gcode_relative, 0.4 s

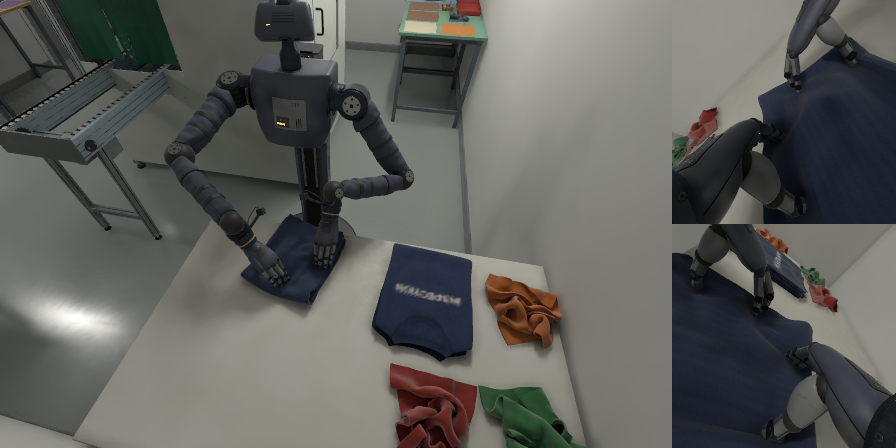R 581 52 842, 2 5 -100, 37 93 5, 96, tips 13 -10 123, 21 106 124, 4 107 126, -12 107 121, -28 103 103. L 467 196 842, 6 0 -100, -100 3 -6, 95, tips 15 8 123, 21 -99 126, 4 -106 125, -12 -107 122, -28 -104 102. Base. Camera 1119 396 1767, -64 -15 -75, -22 98 -1

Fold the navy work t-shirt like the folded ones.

T1 G91 G1 X-9.7 Y11.8 Z-0.7 A0.2 B-0.2 C7.4 S96.0
T1 M100 (thumb) 2.2 -0.2 0.0
T2 G91 G1 X-27.7 Y-3.9 Z0.1 A-0.4 B0.0 C7.4 S94.4
